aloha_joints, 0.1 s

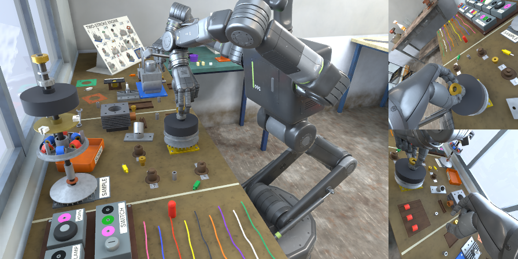R joints 118 83 -74 130 -82 80 -154, 391 -283 207, 0 0 -100, 91 42 0, 11, tips 15 28 124, 15 65 125, 6 43 74, -10 40 66, -21 39 59. L joints 138 -10 -115 83 121 -104 161, 439 -26 146, 1 -1 -100, -10 -100 1, 24, tips 17 -26 125, 24 -66 126, 6 -66 125, -10 -43 56, -22 -41 51. Torso joints 164. Base. Camera 779 758 555, -39 -78 -50, -90 44 1
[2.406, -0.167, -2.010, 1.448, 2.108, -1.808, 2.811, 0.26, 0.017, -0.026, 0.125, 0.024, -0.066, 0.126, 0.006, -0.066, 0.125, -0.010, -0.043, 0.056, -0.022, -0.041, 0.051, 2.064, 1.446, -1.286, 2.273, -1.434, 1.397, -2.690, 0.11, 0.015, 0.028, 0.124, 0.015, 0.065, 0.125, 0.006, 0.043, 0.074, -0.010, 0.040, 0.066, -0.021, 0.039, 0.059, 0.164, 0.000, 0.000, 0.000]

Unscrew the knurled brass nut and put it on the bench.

[2.333, -0.182, -1.993, 1.314, 2.196, -1.923, 3.012, 0.11, 0.017, -0.029, 0.124, 0.024, -0.064, 0.125, 0.006, -0.065, 0.124, -0.010, -0.043, 0.055, -0.021, -0.041, 0.052, 2.065, 1.447, -1.285, 2.275, -1.433, 1.397, -2.689, 0.11, 0.015, 0.028, 0.124, 0.015, 0.065, 0.125, 0.006, 0.043, 0.074, -0.010, 0.040, 0.066, -0.021, 0.039, 0.059, 0.164, 0.000, 0.000, 0.000]
